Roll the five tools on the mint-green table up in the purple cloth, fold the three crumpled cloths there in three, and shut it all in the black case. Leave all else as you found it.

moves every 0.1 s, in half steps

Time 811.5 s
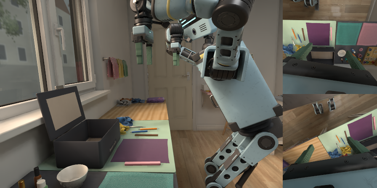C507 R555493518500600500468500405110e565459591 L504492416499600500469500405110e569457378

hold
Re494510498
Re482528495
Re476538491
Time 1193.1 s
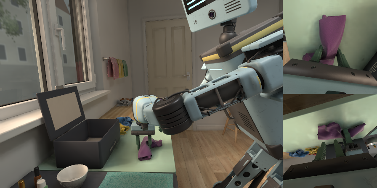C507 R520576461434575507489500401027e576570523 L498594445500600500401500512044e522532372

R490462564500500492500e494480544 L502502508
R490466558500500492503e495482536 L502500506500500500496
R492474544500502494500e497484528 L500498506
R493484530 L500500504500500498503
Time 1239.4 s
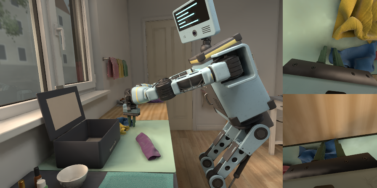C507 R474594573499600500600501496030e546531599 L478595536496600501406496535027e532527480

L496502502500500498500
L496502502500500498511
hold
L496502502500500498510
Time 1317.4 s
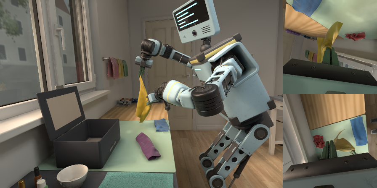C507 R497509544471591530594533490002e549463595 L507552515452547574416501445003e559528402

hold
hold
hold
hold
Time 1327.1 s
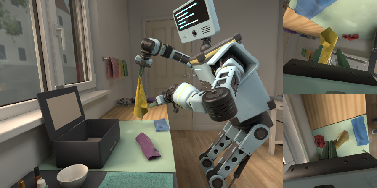C507 R497507544470591530593534489002e549463596 L515554509444545570422499438045e568531397

hold
hold
hold
hold
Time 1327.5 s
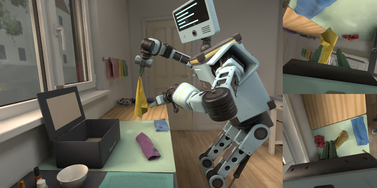C507 R497507544470591530593534489002e549463596 L515554509444545570422499438045e568531397

R500498500500496500500 L500498500502502502500
R502494500500490500500 L500496502506504502500
R502490500498484500500 L500496504510508504500
R502486500498480500500e509488518 L500494506512510506497
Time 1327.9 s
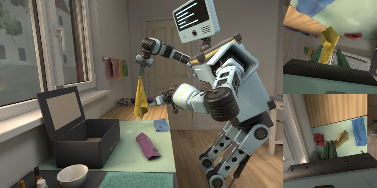C507 R497506544468591528594534495002e550462597 L515553510446541573420501440045e569531396

R504486500500478500500 L498492504512512506500
R504486498500476500500 L498492504512512506500
R504486498500474500500 L500492506514512505500
R502484500500476500500 L500492506514512503500
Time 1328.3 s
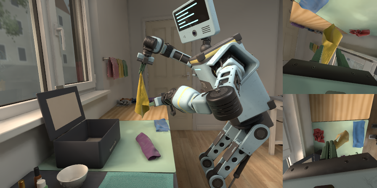C507 R498503544464591521593534514002e551461601 L515551511452530582414503449042e571530394

R504484500500476500500 L500492504514512505500
R504484500500476500500 L498492504514512505497
R504486500500474500500 L500492506514512505500
R504486500500474500500 L498490506514512505500
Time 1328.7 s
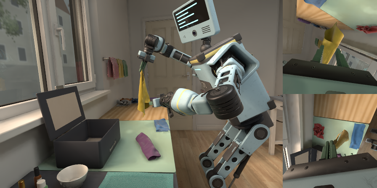C507 R499499544460591514589534531002e552460605 L515550512459519589410504457039e571529394

R504486500500476500500 L500492504514512505500
R504486498500476500500 L500492504514514505497
R504484498500476500500 L500492504514512505500
R504484500500476500500e509496520 L500492504512512506500
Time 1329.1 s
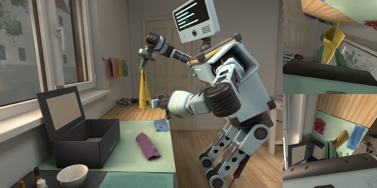C507 R500496544458591506582534546002e553461609 L515548513467508594406505466036e569527394

R506486500500476500500e509496518 L500492504512512506500
R506486500500476500500e507498518 L500490504514512505500
R504486500500476500500 L500492504514512503500
R504484498500476500500 L500490504514512505497
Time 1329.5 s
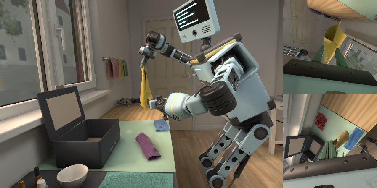C507 R501493544458591499572534560002e555460613 L515546514476498597403504476036e566526396

R506486500500474498500 L500494504514514505500
R506484500500474500500 L500494504514514505500
R506486500498476500500 L500492502512512506500
R506486498498476500500 L500490502512512506500
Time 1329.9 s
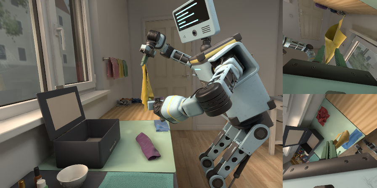C507 R502490544459591490560535572002e555461616 L515544515486487598401502486033e563527398

R504486500500478500500 L500492502512510504500
R504490500500482500500 L502494502512508504500
R504492500500486500500 L500496502508506504497
R502494500500490500500 L500498502504504502500
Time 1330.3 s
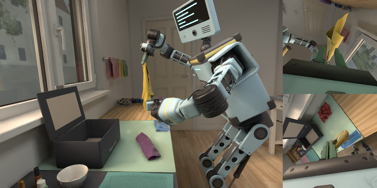C507 R503487544460591485550535579002e555462618 L515543515492480598400500492030e561529400

L500498500502504502500
hold
L500500500500500500500
hold
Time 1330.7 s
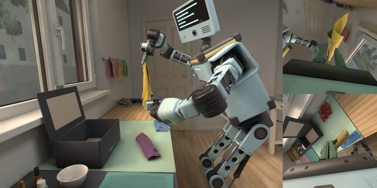C507 R503487544460591485549535580002e555462618 L516543515493479598400500493030e561529401

hold
hold
hold
hold
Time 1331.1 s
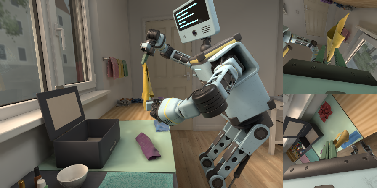C507 R503487544460591485549535580002e555462618 L516543515493479598400500493030e561529401

hold
hold
hold
hold
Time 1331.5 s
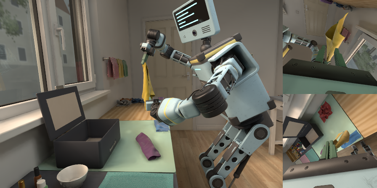C507 R503487544460591485549535580002e555462618 L516543515493479598400500493030e561529401

hold
hold
L498498502498496498500
L498496504494492498500
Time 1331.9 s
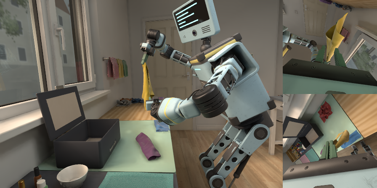C507 R503487544460591485549535580002e555462618 L515543515491481598400500491030e561529401

L498494508492488498500
L496494510488486498497
L497492514486484497500
L497492518486482497500
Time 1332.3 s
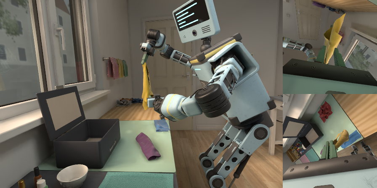C507 R503487544460591485549535580002e555462618 L515541517482488598402500481027e563528399

L497492520486482497500
L497492522486482497500
L497494524486482497500
L495494526486482497500
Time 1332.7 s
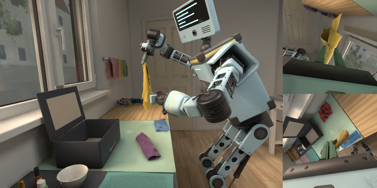C507 R503487544460591485549535580002e555462618 L514540523467500594406500467027e564534400

L495494526488484494500
L493494524490486494500
L493496518492490496500
L496496512494494498500
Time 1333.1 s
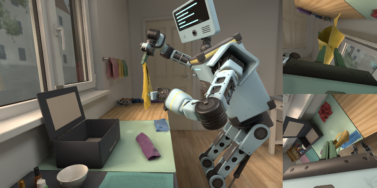C507 R503487544460591485549535580002e555462618 L513538527458508591409501458027e564542406

hold
L500500502500498500500
hold
hold
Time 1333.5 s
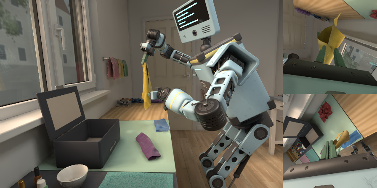C507 R503487544460591485549535580002e555462618 L512538528457508590410500457027e564543407

hold
hold
hold
hold
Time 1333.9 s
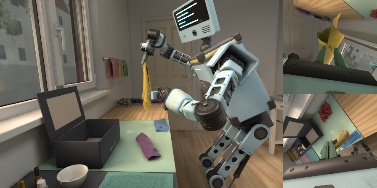C507 R503487544460591485549535580002e555462618 L513538528457508590410501457027e564543407

hold
hold
hold
hold
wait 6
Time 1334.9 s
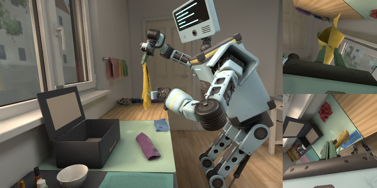C507 R503487544460591485549535580002e555462618 L512538528457508590410500457027e564543407

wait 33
L500500502
L500500506
L500502508
L502502510498502500500
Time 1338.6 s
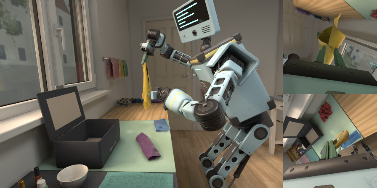C507 R503487544460591485549535580002e555462618 L513538529457508590410501457027e564544408

L502500512
L502500512
L504502512500504500500
L504500510
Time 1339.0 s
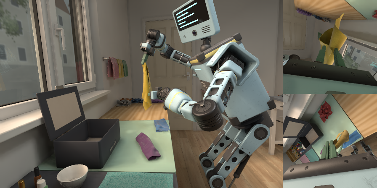C507 R503487544460591485549535580002e555462618 L513539532459509591409500459027e562544410

L502500506500504500500
L504500504
hold
L502500502
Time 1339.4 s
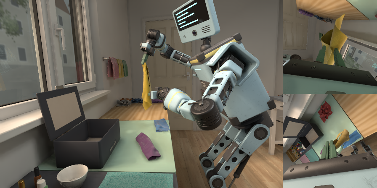C507 R503487544460591485549535580002e555462618 L514539532461509591408500460027e561544410

hold
hold
hold
hold
hold
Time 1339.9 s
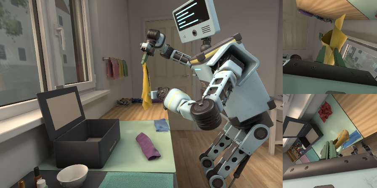C507 R503487544460591485549535580002e555462618 L514539533461509591408500460027e561544410

hold
hold
hold
L502500500500504500500
L504498502498506500500
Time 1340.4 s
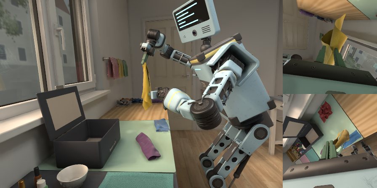C507 R503487544460591485549535580002e555462618 L514539533462509592408500462027e561543410

L506498504498510500500
L510498504498514500500
L510500502498516500500
L510500502498514498500
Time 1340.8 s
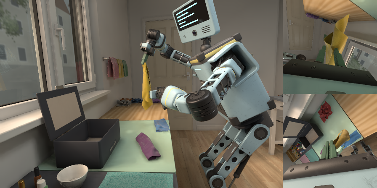C507 R503487544460591485549535580002e555462618 L516538533471510595404499471027e556534408

L510500502498514498500
L508500500498516500497
L506500502498516500500
L506500500496514498500
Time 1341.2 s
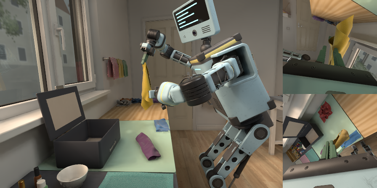C507 R503487544460591485549535580002e556462618 L518538534481512597402499481024e550520407

L506500500496514498500
L504500500498512500500
L504500500498510500500
hold
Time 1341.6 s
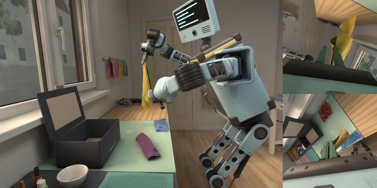C507 R503487544460591485549535580002e555462618 L519538534490514599401500490024e546507409

hold
hold
L500500500500502500500
hold
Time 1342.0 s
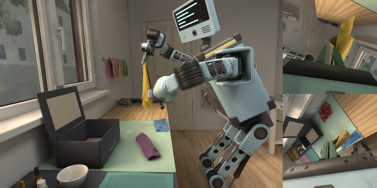C507 R503487544460591485549535580002e555462618 L519538533491514599400500491024e545505409

hold
hold
hold
hold
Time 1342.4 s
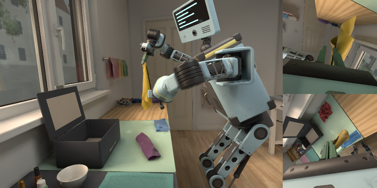C507 R503487544460591485549535580002e555462618 L519538534491514599400500491024e545505409

hold
L503498518500510500500
L505498532500520498500
L501498526500516498500
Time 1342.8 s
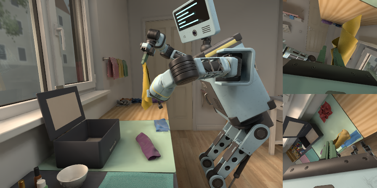C507 R503487544460591485549535580002e555462618 L520538538500514599400500500024e541500414

L500500508500506500500
hold
hold
hold
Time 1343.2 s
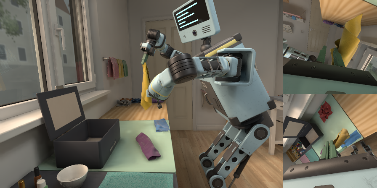C507 R503487543460591485549535580002e555462618 L520538538501514599400500501024e540499416

hold
hold
L500500500
hold
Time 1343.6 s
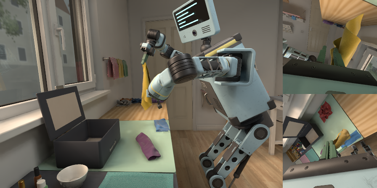C507 R503487544460591485549535580002e555462618 L520538538501514599400500501024e540499416

hold
hold
hold
hold
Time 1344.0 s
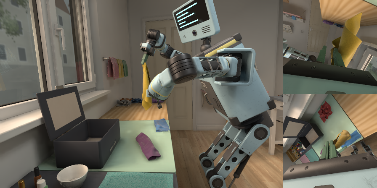C507 R503487544460591485549535580002e555462618 L520538538501514599400500501024e540499416

hold
hold
hold
hold
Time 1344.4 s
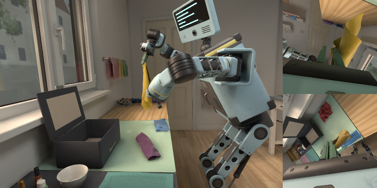C507 R503487544460591485549535580002e555462618 L520538538501514599400500501024e540499416

hold
hold
hold
L498500500500500500497
L496500502500500500491
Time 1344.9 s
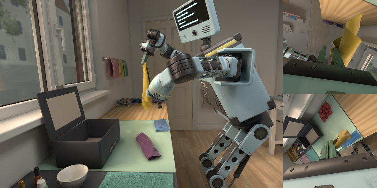C507 R503487544460591485549535580002e555462618 L520538538501514599400500501023e540499416

L494500502500502500500
L492500502500502500494
L492498500500502500500
L490500500500504500495
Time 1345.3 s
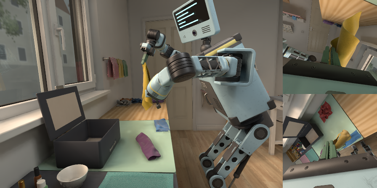C507 R503487544460591485549535580002e555462618 L518538538502514599400500502008e539498417

L490500502
L494500502500502500500
L496500500
L496500500
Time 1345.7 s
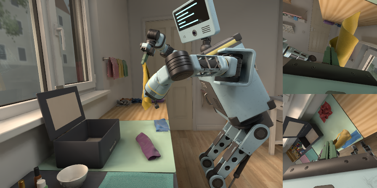C507 R503487544460591485549535580002e555462618 L517538539504514599400500504002e538496419

hold
hold
hold
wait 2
R502502504502506498500 L502500494496500500500
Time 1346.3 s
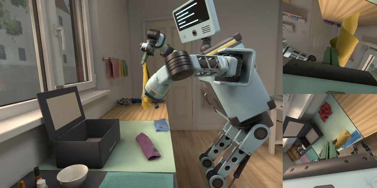C507 R503487544461591485550535579002e555462618 L516538539504514599400500504002e538496419

R502506508504512496500 L501500486490500500500
R504510512504518494500 L501498476486500501500
R505514514504524494500e504488492 L501498470482500501500
R507520518506530492500 L501498470478500501500
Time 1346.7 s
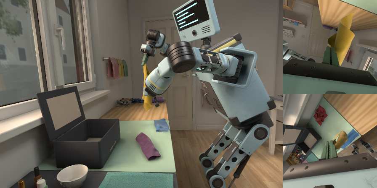C507 R504490546463593494563530572002e556461617 L517538533504525597400500504002e540488418

R507520520508532492500 L501496470476500501500
R507522522506530492500 L499494468476498501500
R507526522504530490500 L497494468474498501500
R509530522504532490500 L497494468472500499500e521420521
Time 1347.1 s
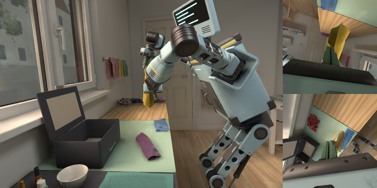C507 R505494550468595504578523558002e556461616 L516537527503540591400500503002e544472419

R509532522504532490500 L495492468470502499500e523422525
R509534524504532490500 L493490468468500501500e525432523
R509538526502532490500 L493488468468500501500e525446517
R509536526502532490500 L495486470470500499500e522458513
